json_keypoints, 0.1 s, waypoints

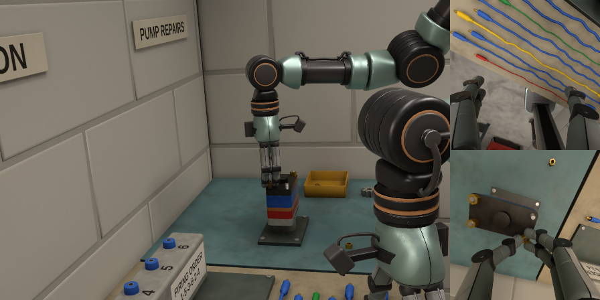R 520 -407 142, 0 0 -100, 11 99 0, 0, tips 0 -12 145, 12 7 146, -12 5 146. L 545 237 162, 0 0 -100, 0 -100 0, 126, tips 0 75 145, 12 -74 147, -12 -74 147. Base. Camera 789 687 521, -15 -95 -26, -98 18 -8
{"right": {"points": [519.7, -406.9, 262.5, 519.0, -416.7, 142.5, 521.3, -396.6, 142.5], "thumb": [0.0, -11.6, 144.7], "index": [11.5, 6.7, 146.1], "middle": [-11.5, 4.6, 145.5]}, "left": {"points": [545.7, 236.4, 282.4, 545.4, 163.7, 162.3, 545.4, 309.8, 162.6], "thumb": [0.0, 75.1, 145.4], "index": [11.5, -74.1, 146.5], "middle": [-11.5, -74.1, 146.5]}, "base": [0.0, 0.0, 0.000]}

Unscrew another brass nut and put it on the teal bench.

{"right": {"points": [519.4, -406.2, 264.1, 520.9, -416.1, 144.1, 518.0, -396.4, 144.1], "thumb": [0.0, -0.7, 139.9], "index": [11.5, -2.9, 141.8], "middle": [-11.5, -1.3, 142.5]}, "left": {"points": [545.1, 236.3, 282.3, 545.0, 163.4, 162.2, 545.0, 309.5, 162.5]}, "base": [-0.7, 0.2, 0.000]}
